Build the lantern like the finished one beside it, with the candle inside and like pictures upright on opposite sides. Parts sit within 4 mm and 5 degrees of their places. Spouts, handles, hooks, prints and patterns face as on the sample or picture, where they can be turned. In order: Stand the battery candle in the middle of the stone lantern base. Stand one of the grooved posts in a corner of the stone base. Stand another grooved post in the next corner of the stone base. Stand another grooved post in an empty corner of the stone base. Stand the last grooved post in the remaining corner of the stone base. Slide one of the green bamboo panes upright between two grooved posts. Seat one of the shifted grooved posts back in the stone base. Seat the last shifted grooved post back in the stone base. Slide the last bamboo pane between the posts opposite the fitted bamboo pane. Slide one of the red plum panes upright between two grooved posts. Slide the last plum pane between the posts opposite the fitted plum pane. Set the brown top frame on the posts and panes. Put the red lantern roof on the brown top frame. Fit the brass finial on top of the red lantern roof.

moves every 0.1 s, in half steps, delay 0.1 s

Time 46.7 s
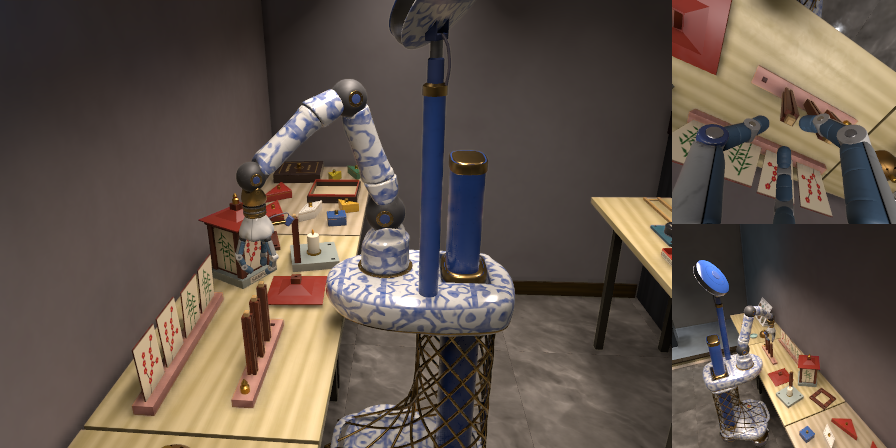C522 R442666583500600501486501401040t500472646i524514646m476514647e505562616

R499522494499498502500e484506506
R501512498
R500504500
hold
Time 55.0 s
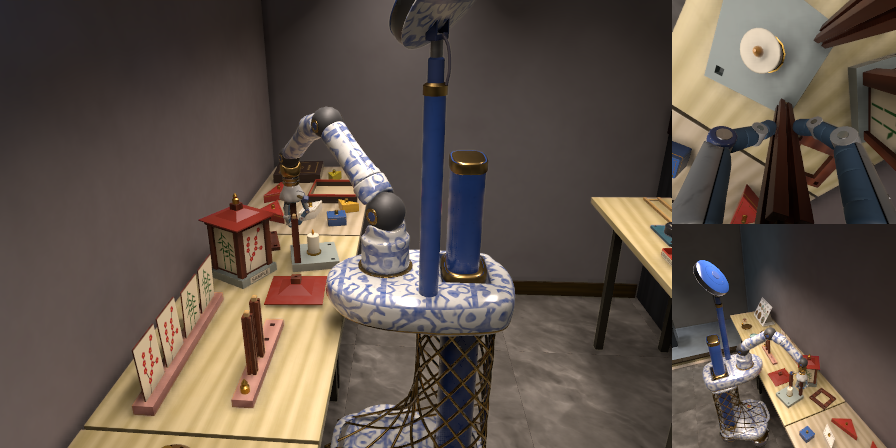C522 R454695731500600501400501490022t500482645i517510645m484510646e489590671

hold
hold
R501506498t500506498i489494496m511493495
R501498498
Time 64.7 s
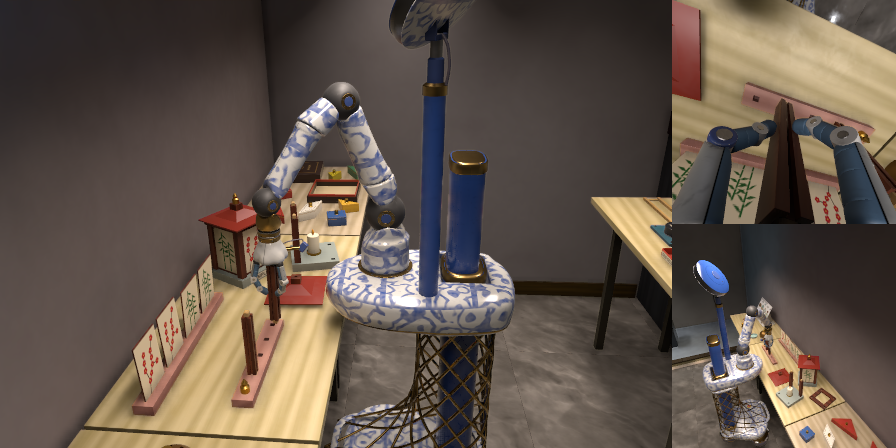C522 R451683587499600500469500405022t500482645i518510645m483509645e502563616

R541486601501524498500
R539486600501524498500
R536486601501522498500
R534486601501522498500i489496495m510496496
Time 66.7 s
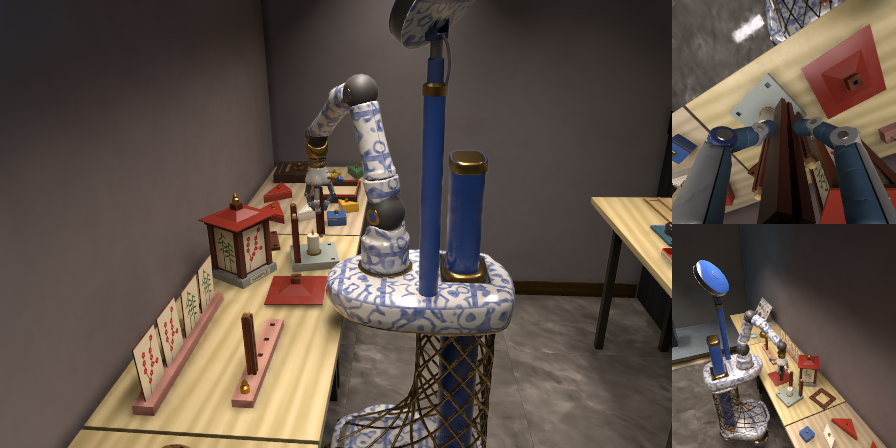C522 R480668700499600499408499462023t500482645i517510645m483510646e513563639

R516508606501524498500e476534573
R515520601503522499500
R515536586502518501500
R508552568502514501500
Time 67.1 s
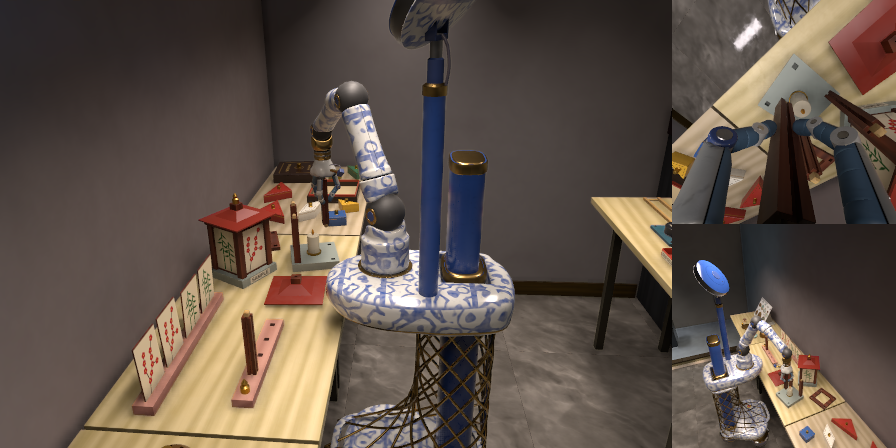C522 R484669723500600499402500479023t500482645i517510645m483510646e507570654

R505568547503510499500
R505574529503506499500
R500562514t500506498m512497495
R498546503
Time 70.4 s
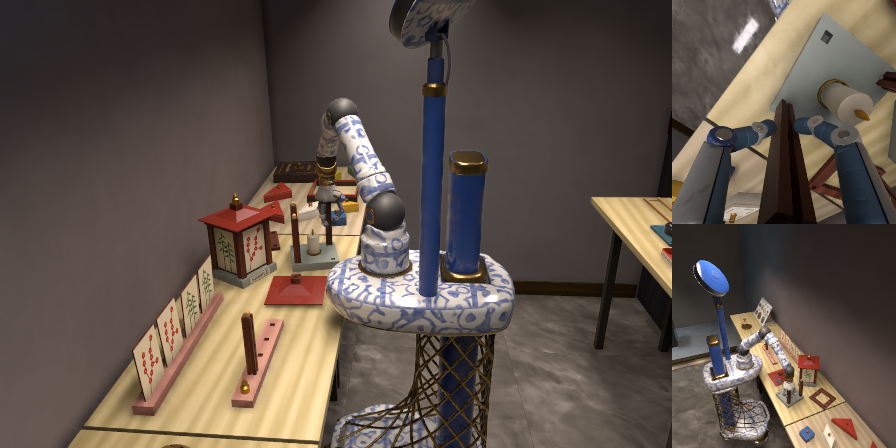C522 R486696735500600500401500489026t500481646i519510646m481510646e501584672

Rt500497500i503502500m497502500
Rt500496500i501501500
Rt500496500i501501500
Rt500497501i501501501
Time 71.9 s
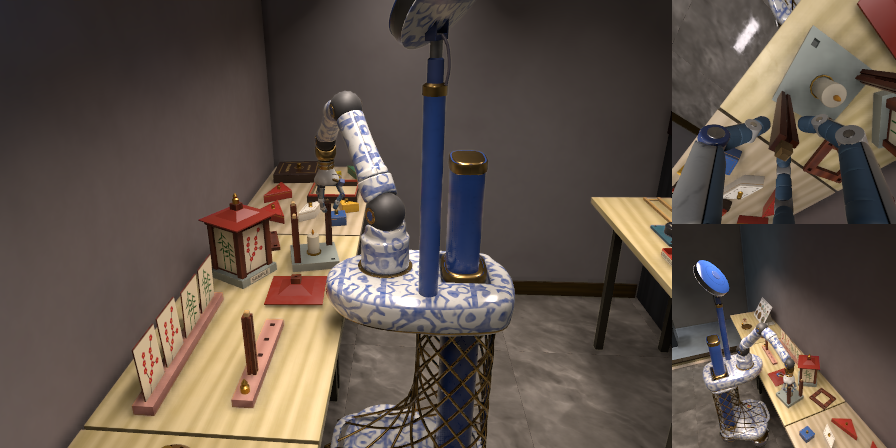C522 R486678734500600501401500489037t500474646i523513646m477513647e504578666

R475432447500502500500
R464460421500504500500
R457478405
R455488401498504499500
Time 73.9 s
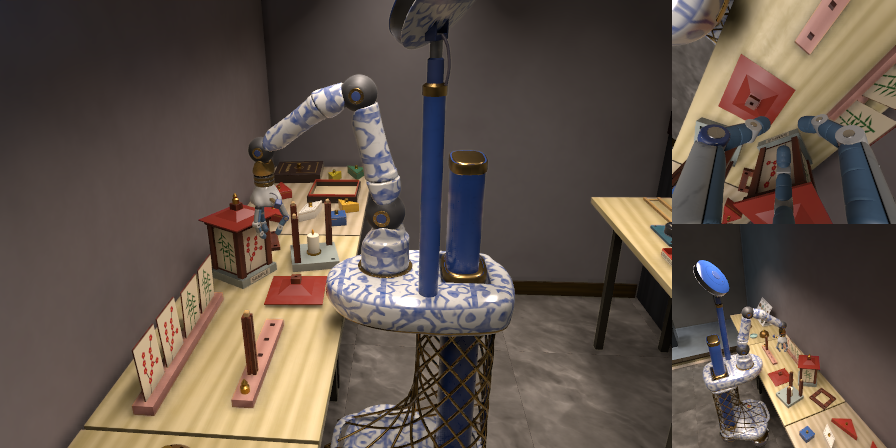C522 R442663636500600501400500502037t500474646i523513646m477513647e512560623

R474498399
R477498396497504501500
R481498394497504501500
R487498393500504500500
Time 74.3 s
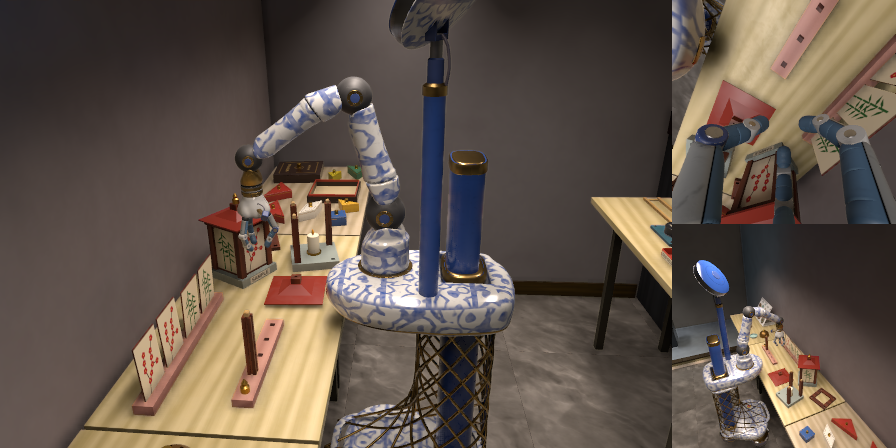C522 R436662613500600501400500505040t500472646i524514647m476514647e509561619

R491498394500504500500
R496498394
R501498393497502501500
R504498392497504501500
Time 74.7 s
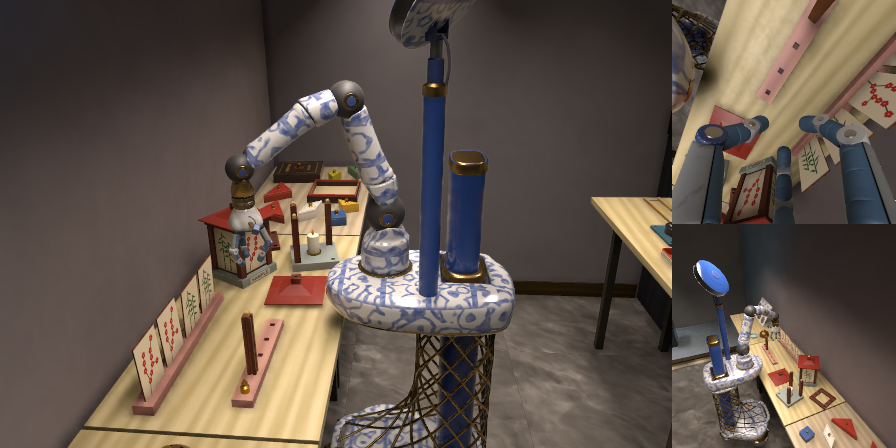C522 R434662590500600501400500507040t500472646i524514647m476514647e503563615

R506498393497504501500
R506500393497504501500
R508504393499504502500
R509508396
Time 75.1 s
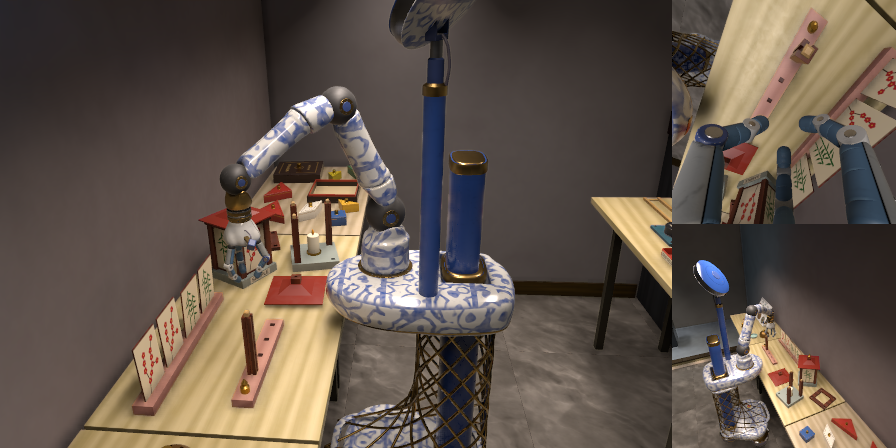C522 R435662566500600500401500511040t500472646i524514647m476514647e498565608

R507514406498502499500
R504520421497502501500
R503528452499502502500
R503532478
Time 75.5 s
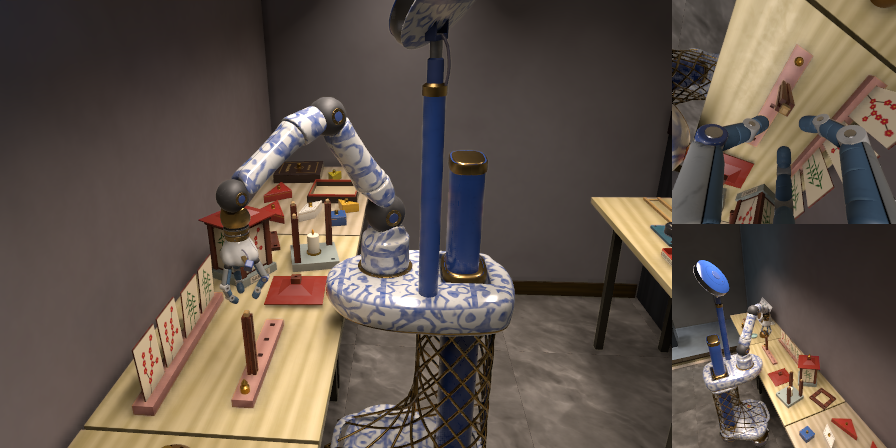C522 R436666547500600501401499512040t500472646i524514647m476514647e491570599

R500522493
R500512500
hold
hold
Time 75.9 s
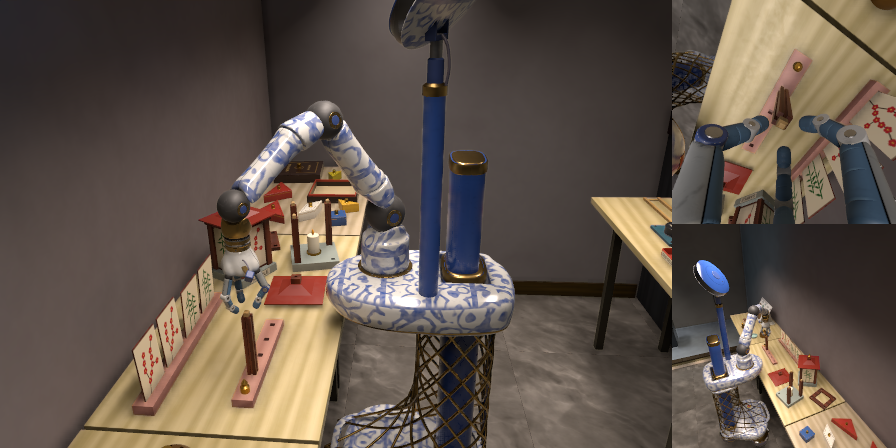C522 R437670545499600501401499513040t500472646i524514647m476514647e489572597

R500500500
hold
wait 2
R500522500
R500548500
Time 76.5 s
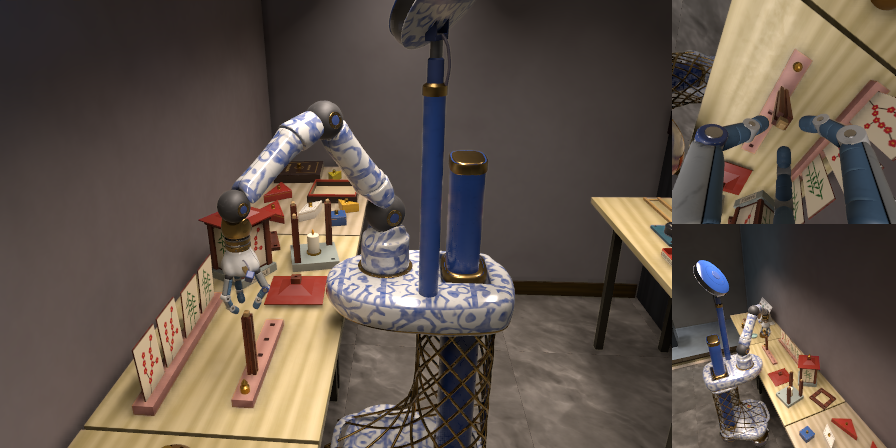C522 R437670545499600500401499513040t500472646i524514647m476514647e489572597

R499570502498500499500
R501580503
R501580503
R500572500
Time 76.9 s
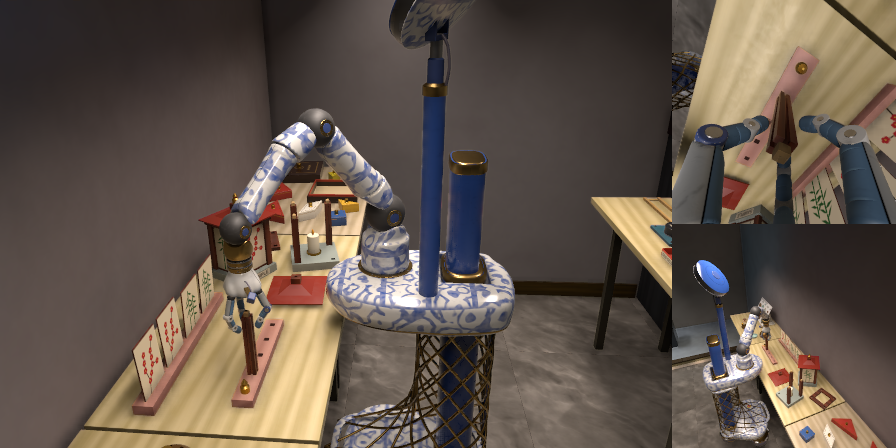C522 R436686546500600500401500513040t500472646i524514647m476514647e484576594

R500556500
R500538500500500500500
R499518502
R500506500
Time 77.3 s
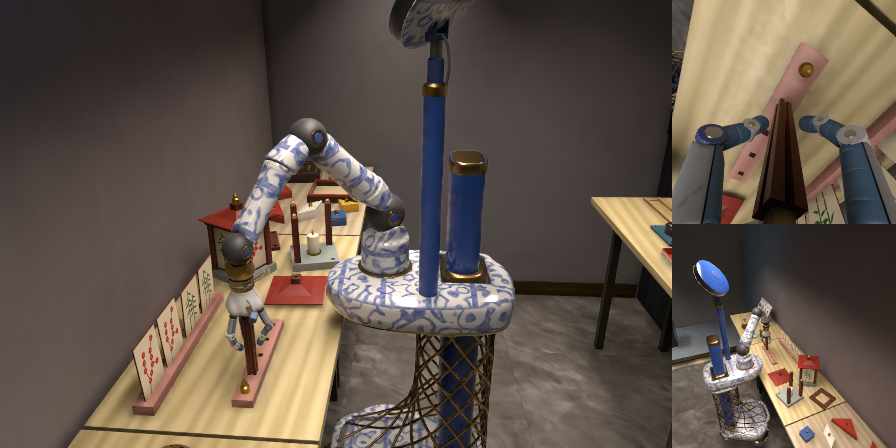C522 R436697546500600500401500513040t500472646i524514647m476514647e479581591

hold
Rt500502500i498498500m503498500
Rt500508500i493496500m508496500
Rt500511500i490494500m510494500
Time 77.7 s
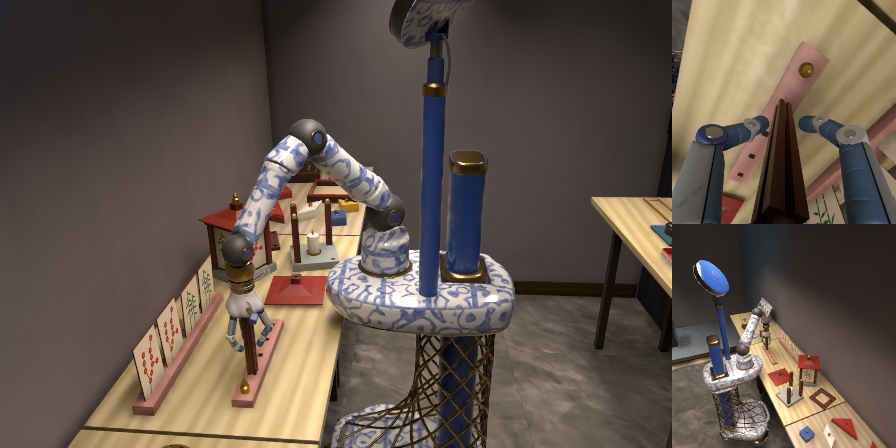C522 R436698546500600500401500513038t500473646i523514647m477513647e478581590

Rt500510500i496497500m505497499
Rt500502500i498499500m502499499
Rt500502498i495497497m506496497
Rt500505497i489494495m511494495
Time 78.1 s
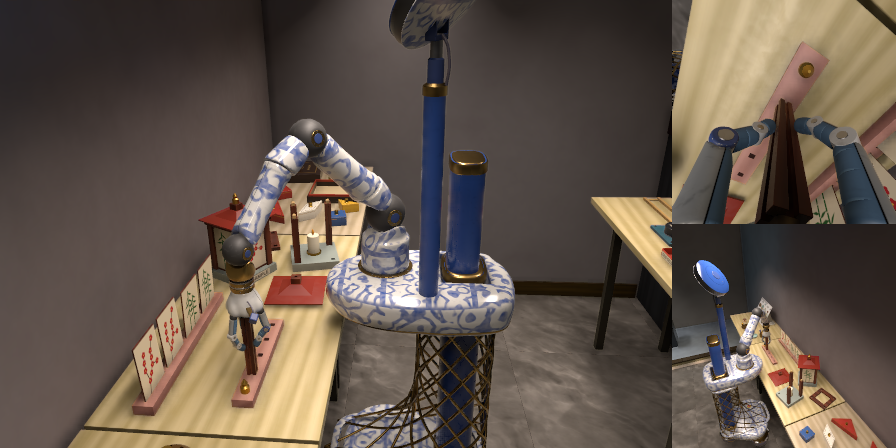C522 R436697546500600500401500513026t500481647i519511647m482510647e479581590

Rt500508496i486492493m514492493
Rm513494493
Ri487494494m513495494
hold
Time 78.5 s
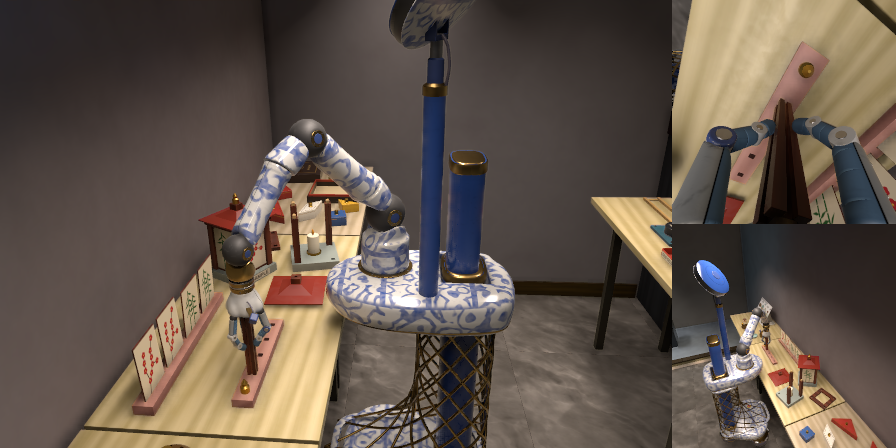C522 R436698546500600500401500513023t500481646i518509646m483508646e478581590

hold
R500478500
R501458503
R505450518500508500500
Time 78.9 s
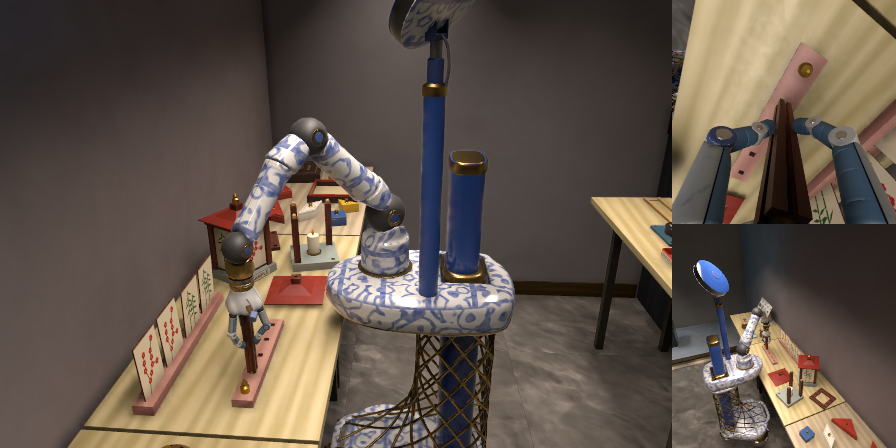C522 R436695546500600500401500512023t500481646i518509646m483509646e479581591

R511454534500518500500
R518468553500528500500
R522482565500534500500
R523490570501536498500i486495494
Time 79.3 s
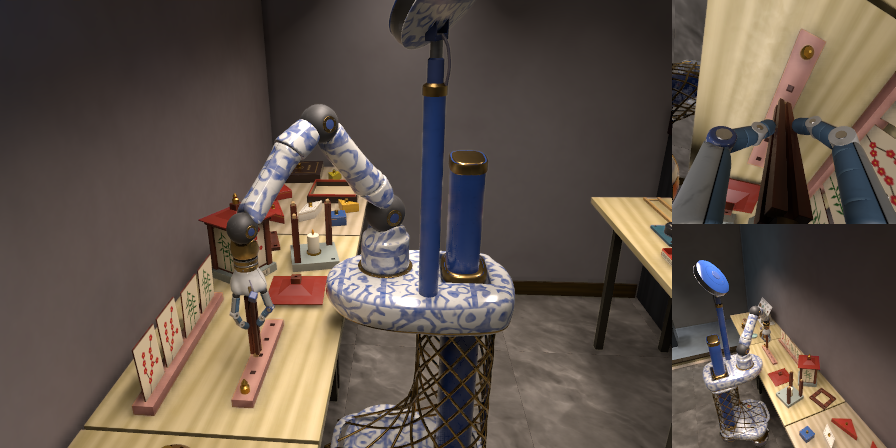C522 R439686554500600500404500528023t500481646i518509646m483509646e486574596

R523492570501538498500
R523494570501538498500
R523494570500538500500
R523496570500538500500
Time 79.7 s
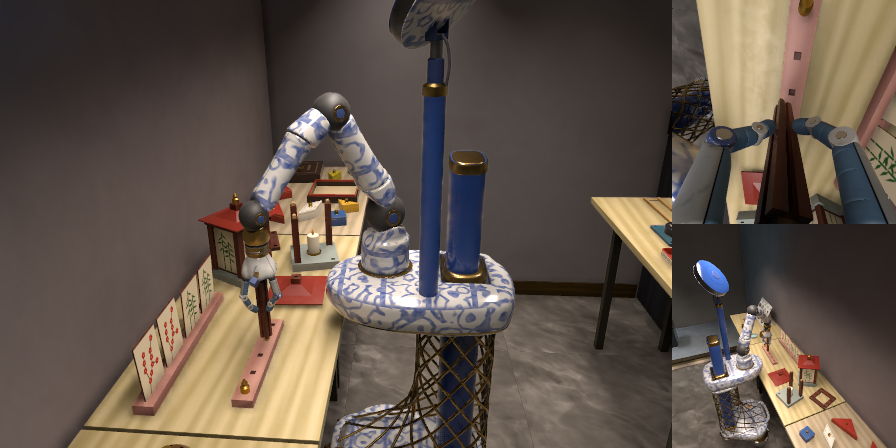C522 R445685569500600499416500554023t500481646i518509646m483509646e494568603

R522496572501538498500
R523498570501536498500i486495493m513496494
R523498570501536498500
R523496570501538498500
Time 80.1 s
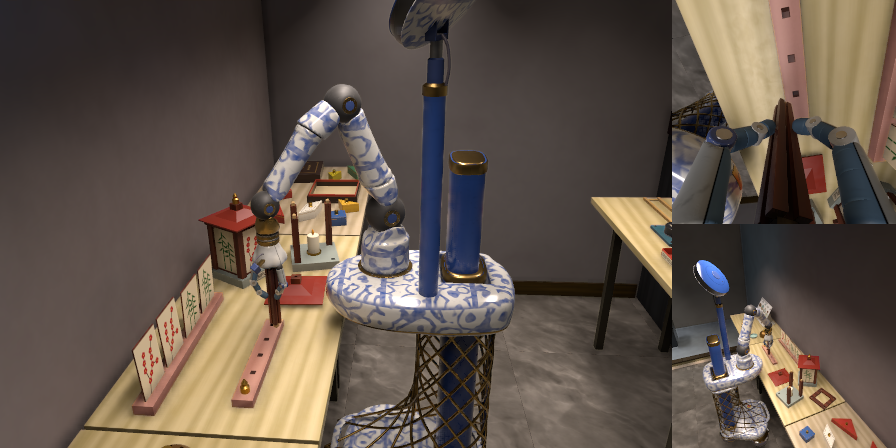C522 R450685585500600499434501575023t500481646i517509646m483509646e501564609

R523496570502538501500
R523496570502538501500
R523496570501536498500
R521498569501536498500
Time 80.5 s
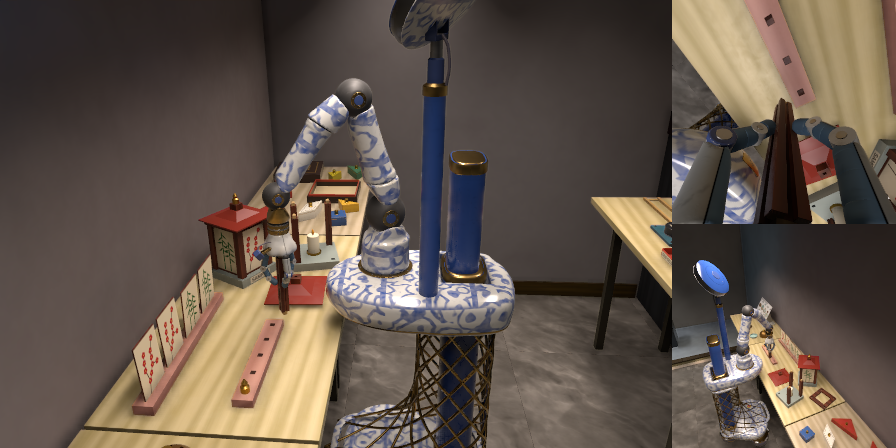C522 R455684600499600499458501591023t500481646i517510646m483509646e508561613

R521498569501538498500
R523496570503538499500
R523496570502538501500
R523498570500536500500
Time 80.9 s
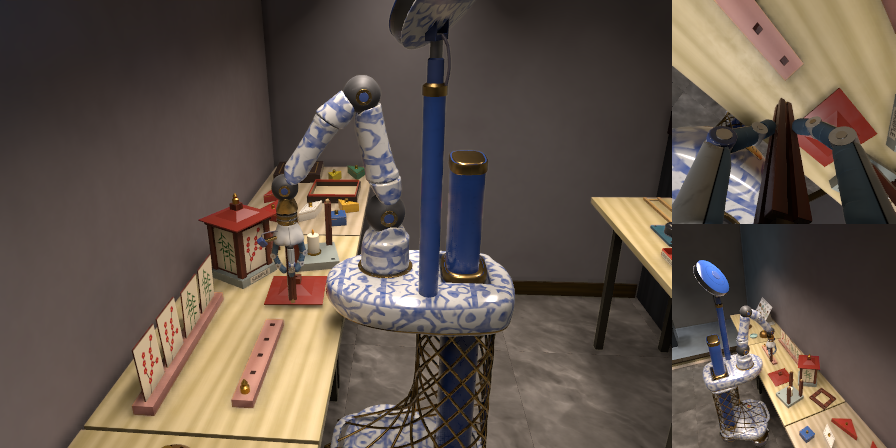C522 R460683616500600499485501599023t500481646i517510646m483509646e514560617

R521498569501536498500
R523498570501538498500m514497494
R521496569503538499500
R523496570503536499500
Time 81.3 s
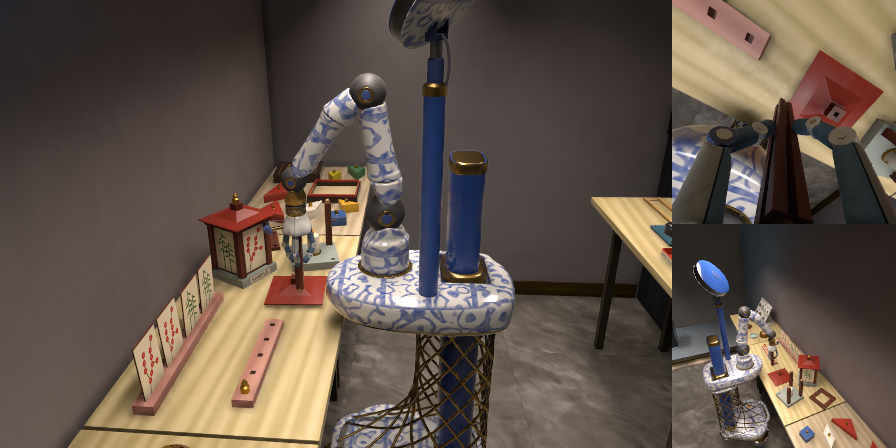C522 R465683631500600499514501599023t500481646i517510646m483509646e518559620

R521498569503536499500
R523498570500538500500
R523498570500538500500
R523496570503536499500
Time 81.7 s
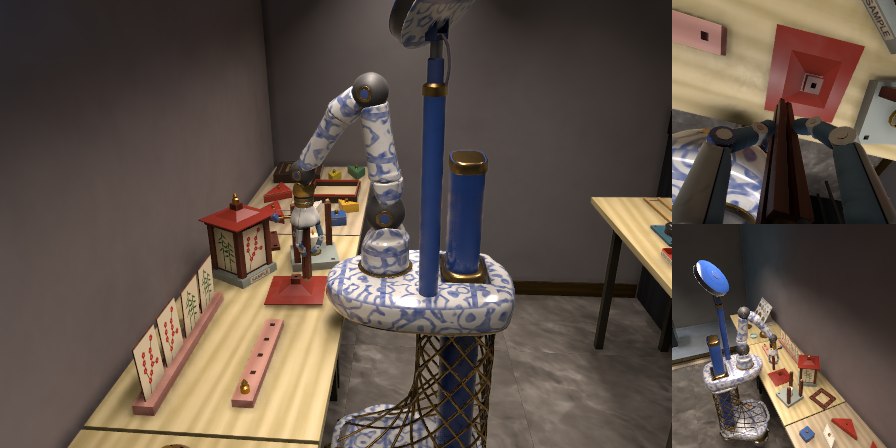C522 R471682646499600499541502591023t500482645i518510646m484510646e520559622

R521496569503536499500
R521498569501538498500t500506497i485496493m514496494
R522498572501538498500
R522498572503536499500
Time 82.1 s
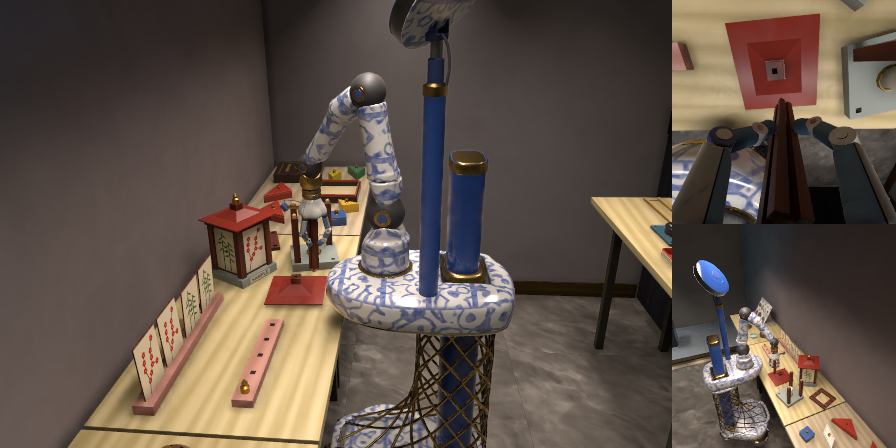C522 R476682662499600499565501576022t500482645i517510646m484510646e518560625

R523498570503536499500
R523498570501538498500
R520498571501538498500
R521498569503538499500
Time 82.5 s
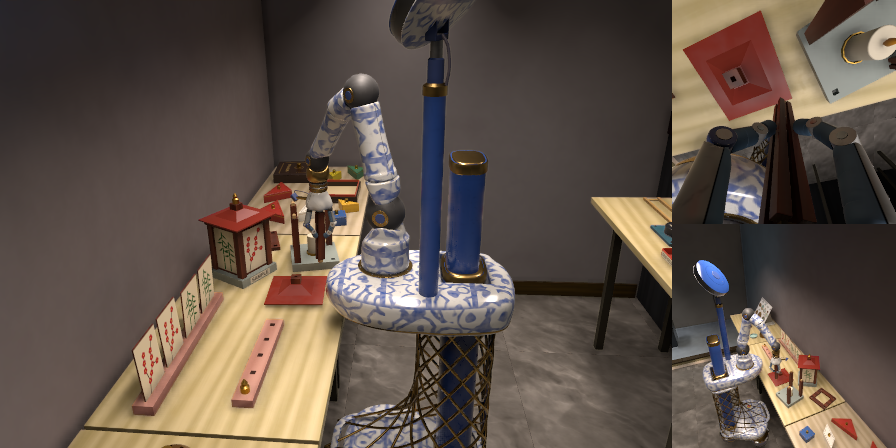C522 R481682677500600499584500555022t500482645i517510646m483510647e514561629

R523500570502536501500
R523504570500536500500
R523508570501538498500
R521514566503536499500t500505498
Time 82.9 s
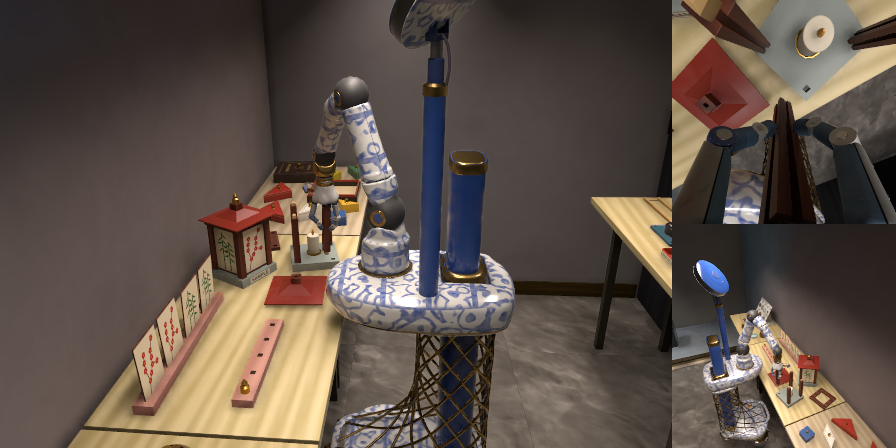C522 R486682692500600499596500530022t500482645i517510646m483510647e507563636

R519518558502530501500
R513526538500520500500
R505530518501510498500
R501522506
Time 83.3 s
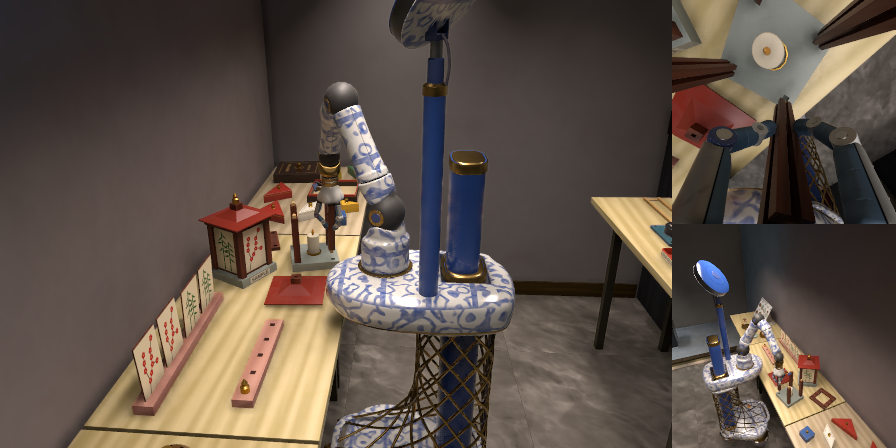C522 R490687703500600500599500510023t500482645i517510646m483510647e501568644

R500510500502500501500
hold
R500500500
hold
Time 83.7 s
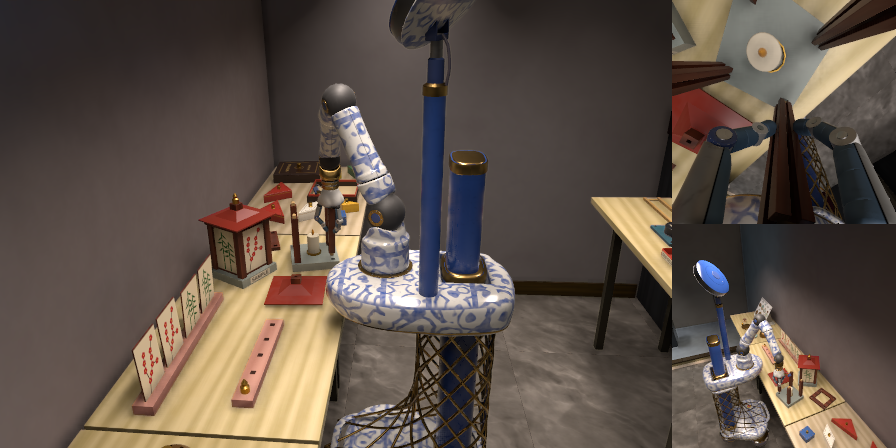C522 R490689703500600500599500510023t500482645i517510646m483510647e499569646

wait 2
R500506500499500497500
R502512501497500493500t500504499m515497494
R502518501499500494500
R500522500
